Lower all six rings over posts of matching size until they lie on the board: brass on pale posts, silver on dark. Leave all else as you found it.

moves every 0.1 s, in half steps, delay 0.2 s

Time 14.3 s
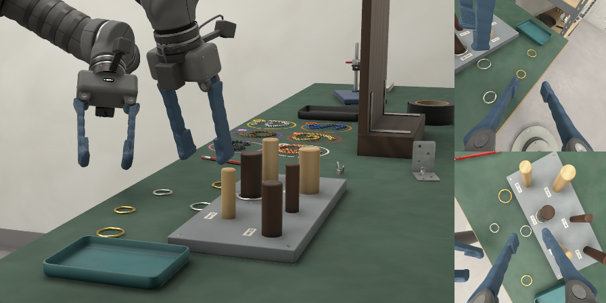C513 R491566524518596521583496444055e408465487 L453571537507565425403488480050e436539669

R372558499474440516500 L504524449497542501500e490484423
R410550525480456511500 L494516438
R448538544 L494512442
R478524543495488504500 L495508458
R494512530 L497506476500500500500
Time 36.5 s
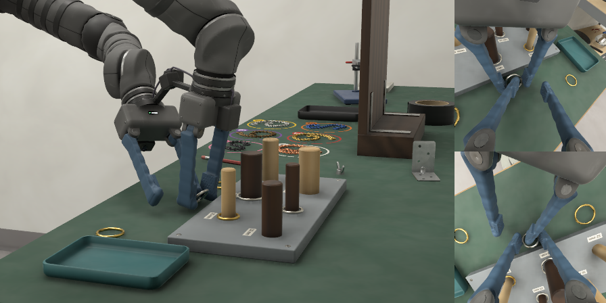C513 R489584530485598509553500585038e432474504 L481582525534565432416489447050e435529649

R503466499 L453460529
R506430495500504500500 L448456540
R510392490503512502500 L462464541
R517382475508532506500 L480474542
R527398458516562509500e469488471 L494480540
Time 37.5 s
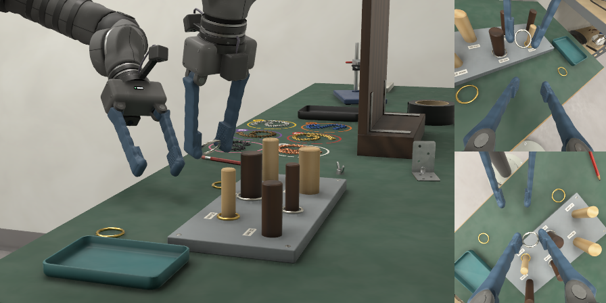C513 R494562522488596525582495557038e425470498 L475573537534565432416488447050e440529664

R542488429531614504500e439544441 L554500562
R547488425530612499500 L556500563
R548488424529612493500 L556500563
R549488422528612488500 L553500561e510480546
R548488424527612482500 L549500556e508482542
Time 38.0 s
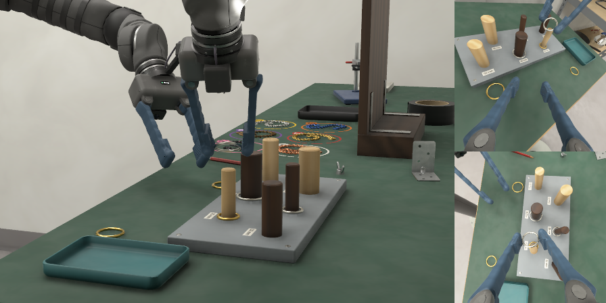C513 R502559509510588546599497484038e415481487 L485573549534565432416488447050e443527674

R546488423525610478500 L543500550
R546490423523610477500 L541498546
R543496428520604478500 L536500542
R539508437518594478500 L530500533
R529524452515572481500 L525500527
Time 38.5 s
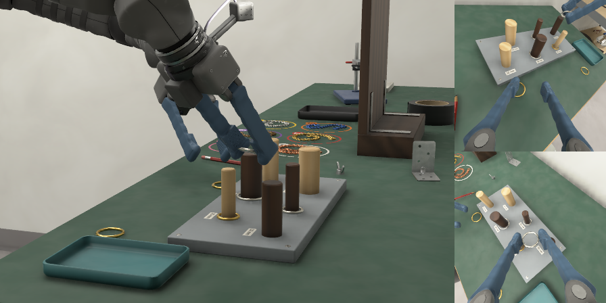C513 R511558493552577537561497420038e398484477 L494573560534565432416488447050e444524682

R519536469509546487500 L520500524
R510538482506524492500 L516500519
R505528493 L511500512
hold
R500504500500502500500
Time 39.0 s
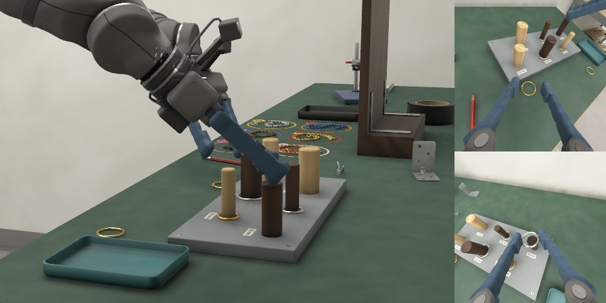C513 R517562484572568514518502402038e394483476 L499573565533565432416488447050e444523686

hold
hold
hold
hold
R502502501498510492500
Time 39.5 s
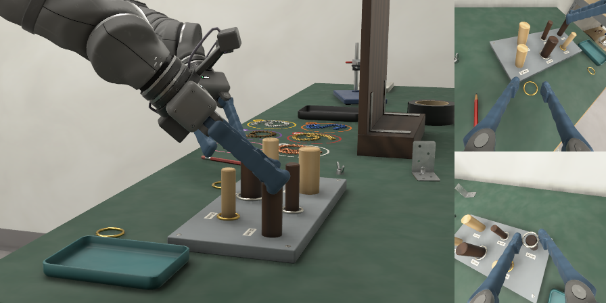C513 R517564484573568513516502401038e395482476 L500572566534565432416488447050e444523686

R504502505497518483500e554408545
R503496502497524476500e584372575
R500492493497528476500
R496492488498522482500
R496500488
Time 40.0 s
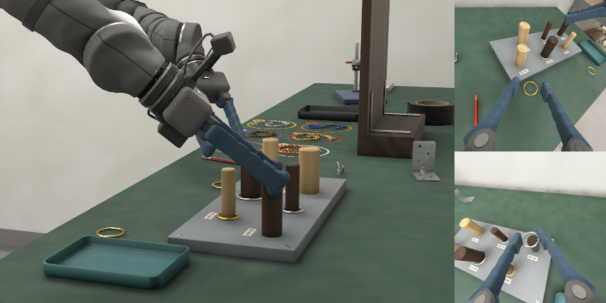C513 R518564485578563507509500400038e401472481 L500572566534565432416488447050e444523686

R498508492
R499516497
R500530500499502502500
R500544500499502504500
R500558500499500512500
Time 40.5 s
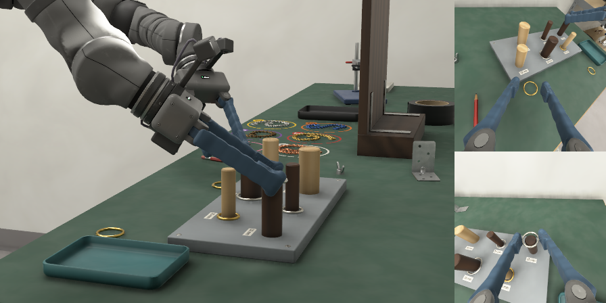C513 R517564483583556499500499400038e411463490 L500572566534565432416488447050e444523686

R500566500501500520500
R500562500500500524500
R500552500500500522500
R499534502499500516500
R498518499
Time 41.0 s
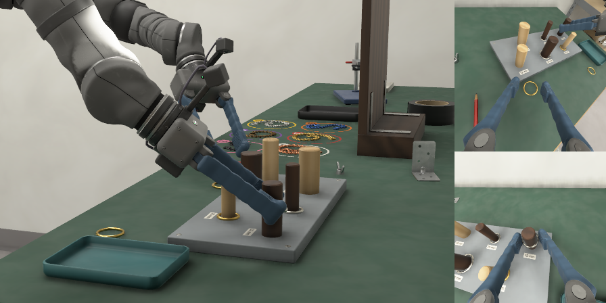C513 R517575483578563499499499400038e415468491 L500572566534565432416488447050e444523686

hold
hold
hold
R500500500500500500510
hold
hold
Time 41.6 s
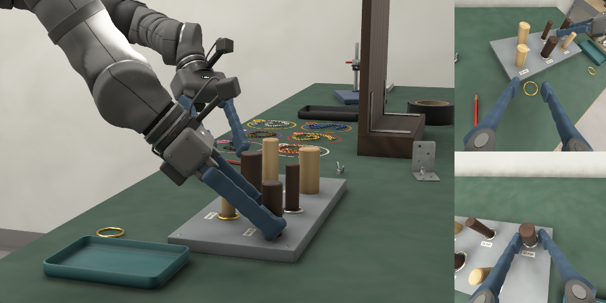C513 R517579483573568498499498400038e418469492 L500572566534565432416488447050e444523686

hold
hold
hold
R500476500 L495504497500508500500
R501450503500498500500 L493506493500514500500
R495412518497490505500 L490508490500518500500
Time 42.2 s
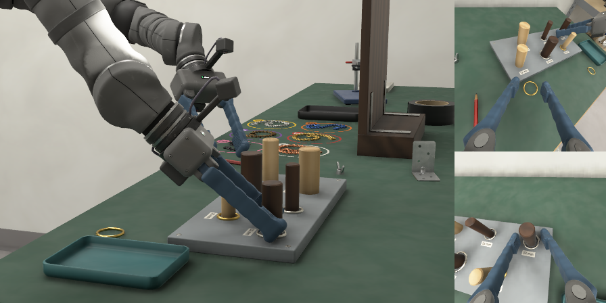C513 R517579483573568498500498400048e418469492 L500572566534565432416488447050e444523686

R484394545492478512500 L488508489500520500500
R466408588482454522500 L486508488500522500500
R449436630473432532500e434474472 L485508487500524500500
R436456673468412539500e461486483 L480508486500528500500
R427464710463402543500e498476510 L480506491498530499500
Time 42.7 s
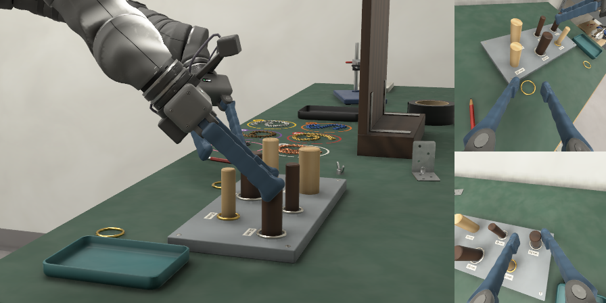C513 R515566487569572502509495401054e410461490 L499574564526565429411488456050e444523685

R428486688463398547500e522492518 L488512489500530500500
R421492674464398548500e545484541 L480512476500532500500
R422486679464400545500 L481510485500528500500
R425490675464402545500e580482575 L485510490500526500500
R429492658468410543500e582500571 L486508488500522500500
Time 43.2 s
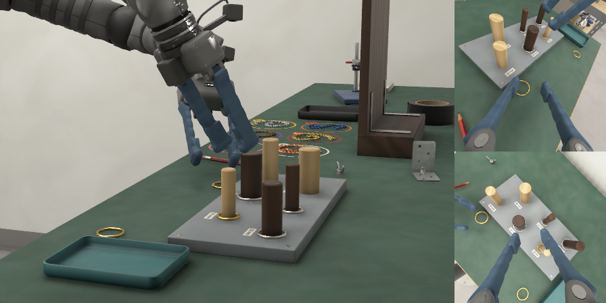C513 R503559520540590516566484426048e408456492 L495576561512565425404488474050e443527681

R439496638471422538500e579516565 L487506491500520500500
R454506605479440530500e567524551 L491508492500516500500
R466516574485458521500e554524542 L490506490500516500500
R480516542492474512500
hold
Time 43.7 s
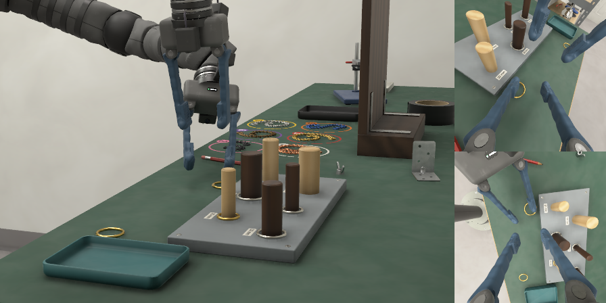C513 R490558550507599508597495477048e423454505 L492578559500565424401488490050e442529675

hold
hold
hold
L500512500
L499520502
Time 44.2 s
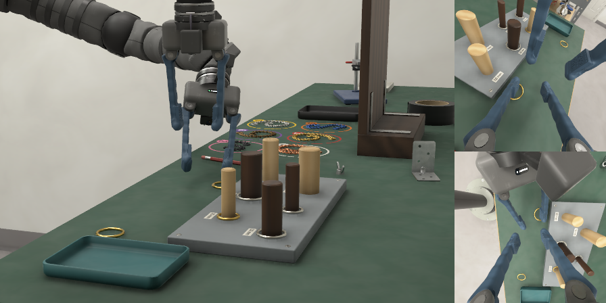C513 R488560555501600505599499488048e427456508 L491578559496565424401488494050e442529673

L499528502
L500526500
L500518500
L498512499
L491506499
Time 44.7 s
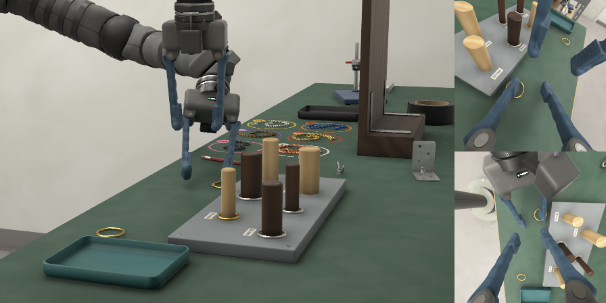C513 R488560555501600505599500488048e427456508 L491582559496565424401488494050e441531672

L481504496
L469504496
L460504492500502500500e501502523
L454504490
L452504489
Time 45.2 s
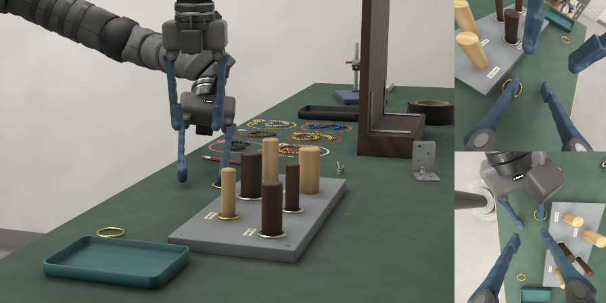C513 R488560555501600505599500488048e427456508 L489583558497565424401488494051e440532673

L452504489
L450504487
L456504489
L465502490
L476496493
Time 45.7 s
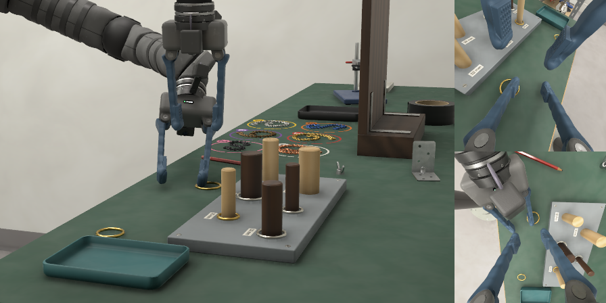C513 R488560555501600505599500488048e427456508 L480583557498566425401489494051e441532678

L486490495
L498476496
L503464499
L504468501
hold
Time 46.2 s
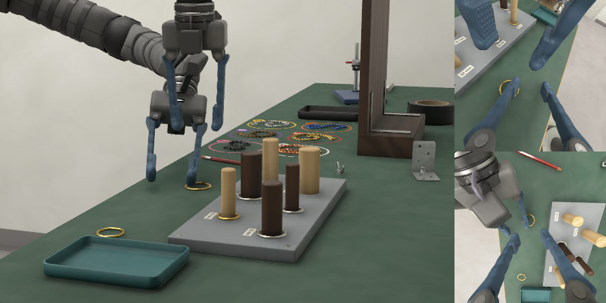C513 R488560555501600505599500488048e427456508 L477581556496565424401488495050e441532679

L502492501
hold
hold
hold
R498516506500500500509 L503498509500504500500
R498532513 L506498516500510500500
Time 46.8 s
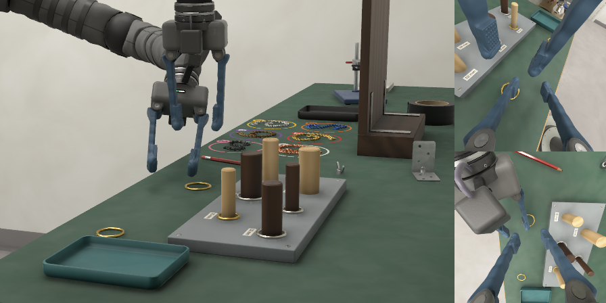C513 R488560555501600505599500488048e427456508 L477578556496565424401488495050e442530680

R498556523 L510498524500516500500
R501572530 L511498527500518500500
R500580532 L509498526500518500500
R499578529 L508496523500516500500
R500566522500500500500 L508496523500514500500
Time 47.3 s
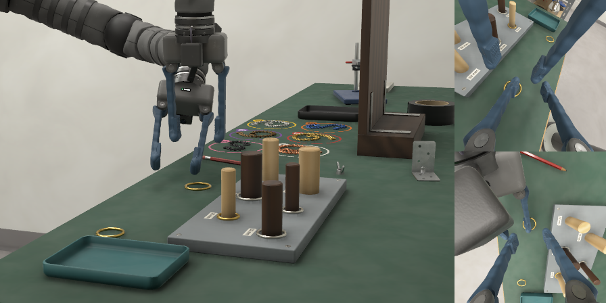C513 R488567558501600505599500488057e431459510 L478577559491565425401488501050e442530680

R500552514 L508496520500514500500
R500534507 L506498516
hold
hold
hold
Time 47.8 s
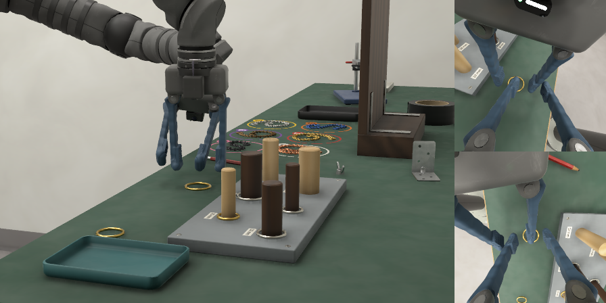C513 R488579562500600505599500488057e436465515 L480577563484565426401488511050e442530679

hold
R500508500 L501508496
R500514500 L500518493
R501522498 L500528493
R501526498 L501532496
R500522500 L500528500
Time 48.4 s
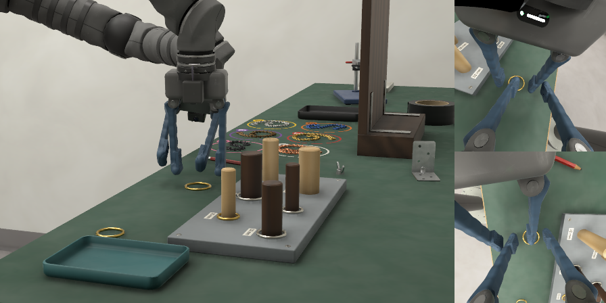C513 R488581562501600505599500488057e437466515 L480578563483565426401488512050e441531679

R500516500 L500522500
R500510500 L501512503
L501508506e502496504
hold
hold
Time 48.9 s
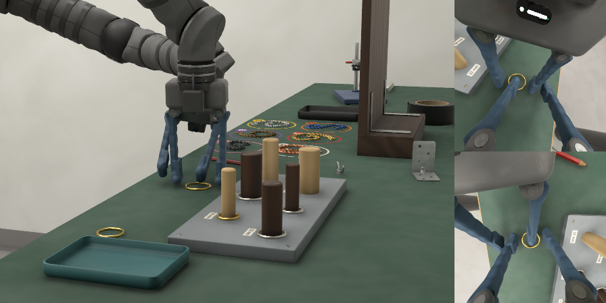C513 R488585562501600505599500488057e438468515 L480582563484565426401488512050e440533677

R500500500 L499508504
hold
hold
hold
hold
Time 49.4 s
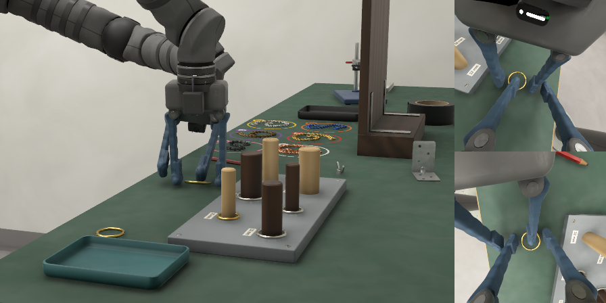C513 R488585562501600505599500488057e438468515 L480582563484565426401489512050e441532678

hold
R500502500
hold
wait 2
R500500500500500500479
hold
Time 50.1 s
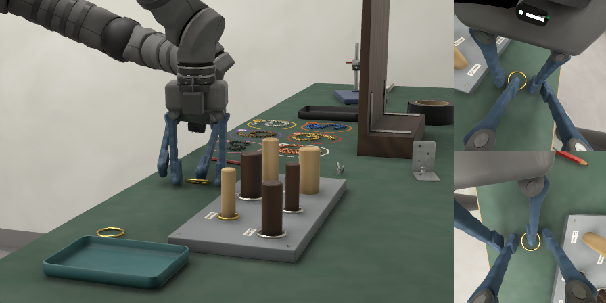C513 R488585562501600505599500488057e438468515 L480582563484565426401489512050e441532678

hold
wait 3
L499506504
L500496510
R500498500 L502484521
R499480497 L505468545
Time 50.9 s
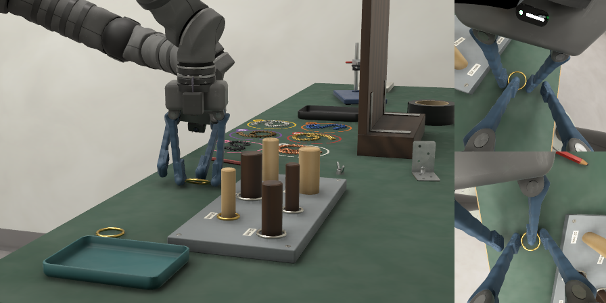C513 R488585562501600505599500488045e438468515 L480582563484565426401489512050e441532678

R502454494500502500500 L506456562
R515420486504510498500 L496454555
R533396477509522494500 L482460529
R570400459519544486500 L464468489
R605418444528566481500 L449478457
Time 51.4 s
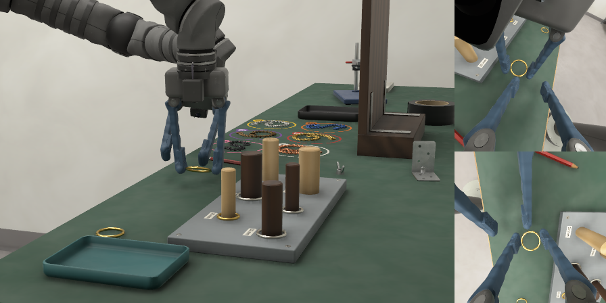C513 R489578561502600506599499486045e436465514 L481576572484565426401489511050e442530686

R634438433534584475500 L438484435
R649450426538592470500 L433488422
R651454422537596467500 L432490416e506490456
R648460423537594467500 L437492420
R634474430533584470500 L442494429
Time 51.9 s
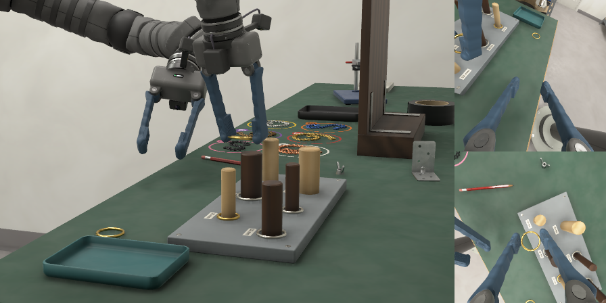C513 R510563550522596520581494442044e429463506 L470572563483565426401488512050e442528686

R614492440530572474500 L450496439
R579514460520550482500 L458496452
R546530476511530488500 L469496461
R520528489 L480498476
R507520497
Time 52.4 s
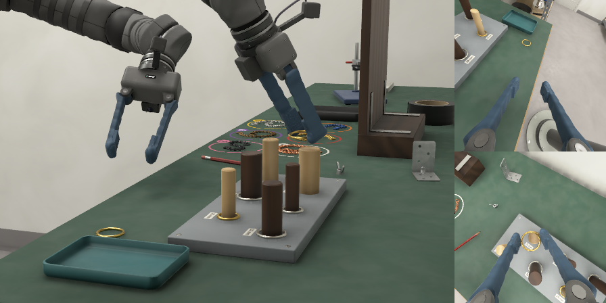C513 R533560537547586521542499409044e429467504 L460570550483565426401488512050e443527678

R503508499
hold
hold
hold
hold
R501504503
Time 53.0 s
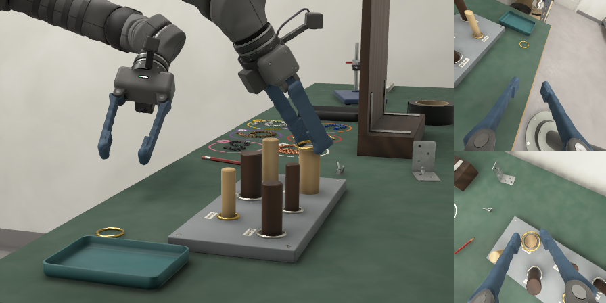C513 R535563536550585519539499408044e431468505 L458570548483565426401488512050e443527676

R501510503
R501520503
R500530500
R500538500
R500548500
R500554500e517520514
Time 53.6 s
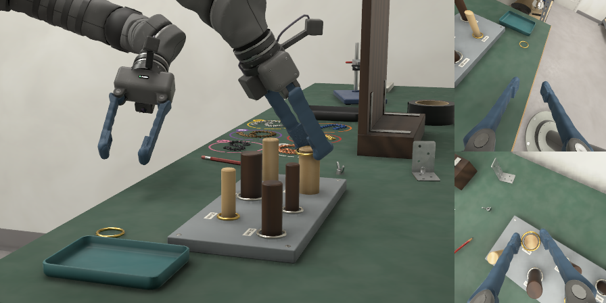C513 R535566537549585519539499408044e432470506 L458570548483565426401488512050e443527676

R500556500e523512526
R500552500e525500537
R500542500e526494540
R499532497e522492535
Re515494525
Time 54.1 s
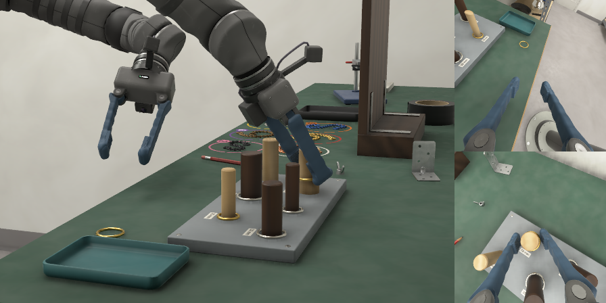C513 R535576537549585520539499408044e435473509 L458570548483565426401488512050e443527676

R501510498
hold
R500502500
hold
hold
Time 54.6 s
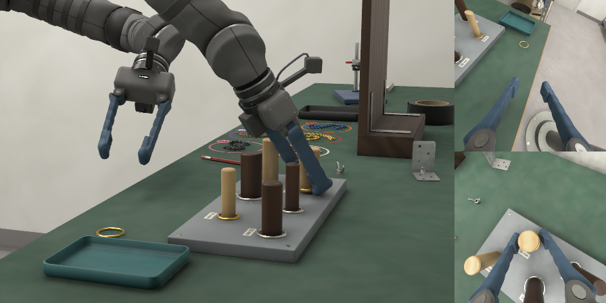C513 R535580537550585519539499408044e438472513 L458570548483565426401488512050e443527676

R500500500500500500511
hold
hold
hold
hold
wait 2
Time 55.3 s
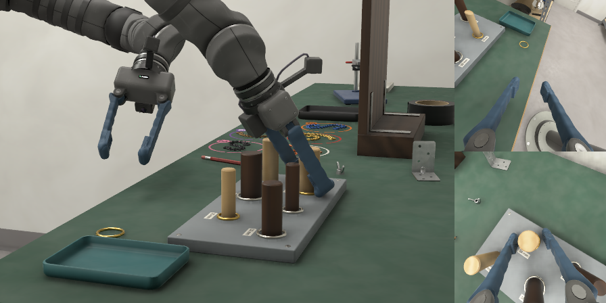C513 R535580537550585519539499408055e438472513 L458570548483565426401488512050e443527676

hold
R500476500 L501494496500498500500
R500450500e484472489 L501488491500496500500
R500408500e468456476 L501482488
R492382497502498501500 L502480487500494500500
R460388480506488499500 L502478487500494500500
R421412460509476497500 L503474485500492500500
R381462440514464497500 L503470482500492500500
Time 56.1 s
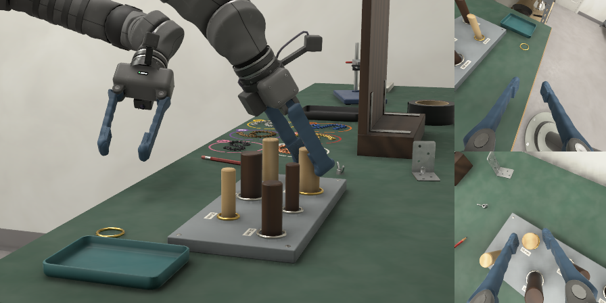C513 R535569537550585520539499408055e434467511 L458568547485565426401488510050e443525675

R361498430518456495500 L503466478500490500500
R349526427518452495500 L504464476500490500500
R344536423519450494500 L504464476500488500500
R339540423519450494500 L504468476500490500500
R338540422521450495500 L504474476500490500500
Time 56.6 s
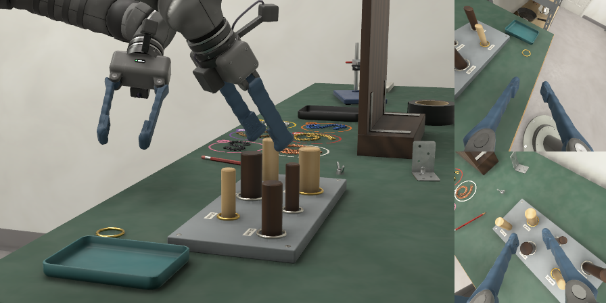C513 R514560526545581536557504418055e410472486 L459562543489565425401488504050e444521673

R336540420521450495500 L504478473500492500500
R338540422521450495500 L503480471500492500500
R339540423518452495500 L504484473500492500500
R344540426518452495500e413574488 L503488478
R357540435517456497500 L502494480
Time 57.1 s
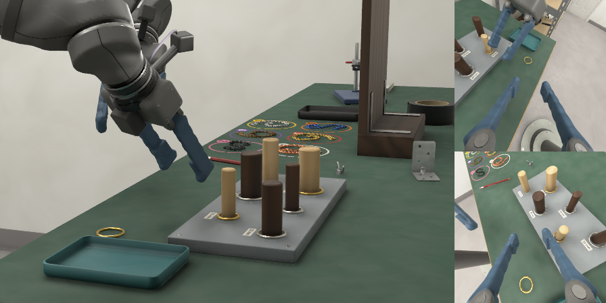C513 R483567511533574559581510442055e382493471 L460557538494565425401488498050e445516669

R375538452515460496500e446568501 L503500482
R408538482511472498500e461562504 L503504482500498500500
R439534507508482498500e469556506 L501506484
R468526514504490501500e484536506
hold
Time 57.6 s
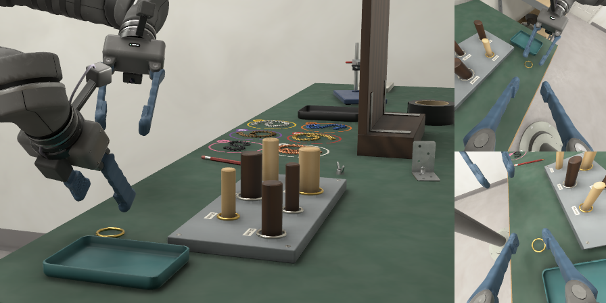C513 R457575500518566573594511467055e367507470 L460556534496565425401488495050e445515665

R494506505
hold
hold
hold
R501512498
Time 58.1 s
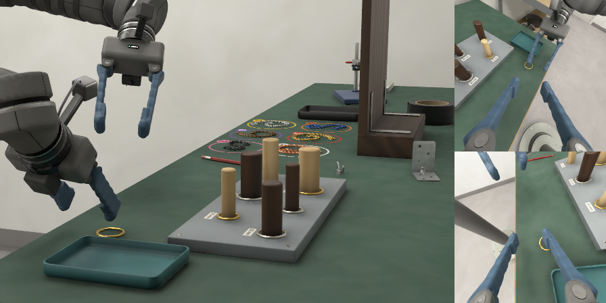C513 R453578502514565575595512471055e365512471 L460556533496565424401488494050e444515663

R499522497e503512502
R499528497e504520505
R500526500e501526506
R502520501e499526504
Re498524506
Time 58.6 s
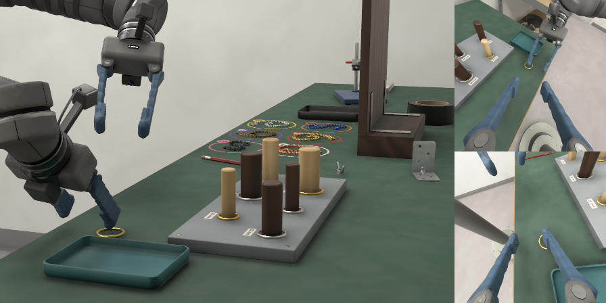C513 R453581502514565575595512471055e366513471 L460556533496565424401488494050e444515663

R503508509
R505504521e495526507
R509504533e496534509
R509504543e496542512
R512504550e500536510
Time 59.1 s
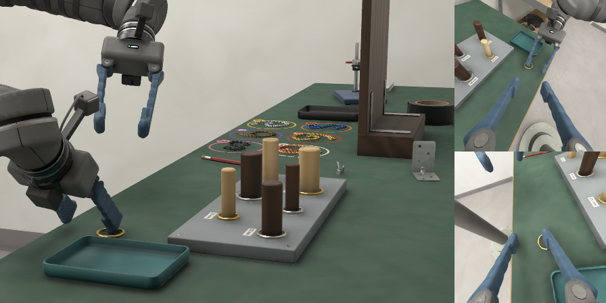C513 R454583503515565574595512471055e366517472 L460556532496565424401488494050e444515663

R512504550
R514504551
R512504552
R512504552
R511504551
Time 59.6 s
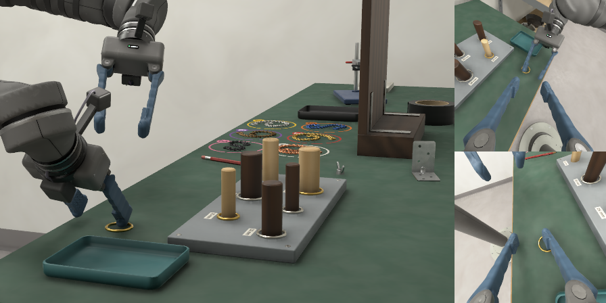C513 R456583511515566574595512470055e365523474 L460556533496565424401488494050e444515663

R512504550
R511504551
R514504551
R512504552
R512504550
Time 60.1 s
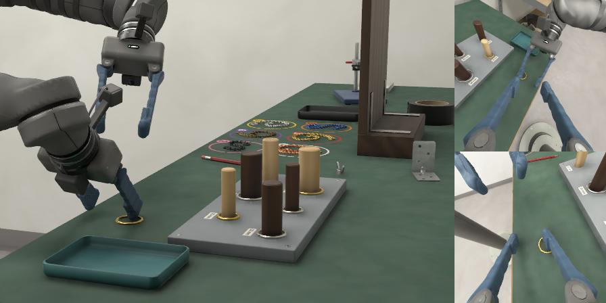C513 R459583520515566574595511470055e366524474 L460556533496565424401488494050e444515663

R511504551
R503500499500500500500
R501500498
hold
hold
